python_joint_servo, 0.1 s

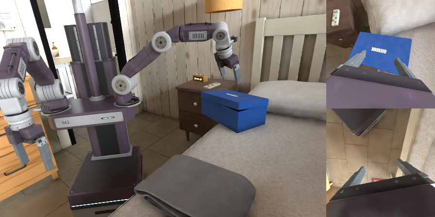R joints -12 36 84 0 60 38, 481 -94 639, 0 0 -100, 44 90 0, 110. L joints 73 43 50 -27 74 -140, 106 730 772, -36 35 -87, 91 36 -23, 100. Torso joints 322. Camera 1081 320 1025, -93 5 -37, 9 99 -8
right.servo_j([-0.215, 0.633, 1.468, 0.001, 1.039, 0.669])
right.gripper.move(0.110)
left.servo_j([1.273, 0.743, 0.868, -0.477, 1.300, -2.445])
left.gripper.move(0.100)
torso.move(0.322)

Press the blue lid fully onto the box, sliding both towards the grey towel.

right.servo_j([-0.216, 0.633, 1.469, -0.001, 1.038, 0.670])
left.servo_j([1.422, 0.758, 0.838, -0.322, 1.214, -2.394])
